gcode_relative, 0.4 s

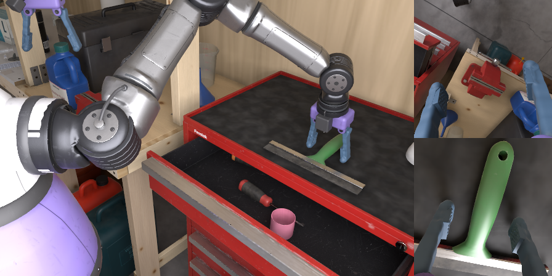R 290 -717 22, 13 -11 -98, -68 -74 0, 75. L 372 -63 248, 0 0 -100, 0 100 0, 100. Camera -499 -430 562, 84 1 -55, 1 -100 0

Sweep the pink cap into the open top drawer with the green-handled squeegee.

T1 G91 G1 X0.3 Y-0.1 Z7.8 A0.0 B0.0 C0.0 S79.7
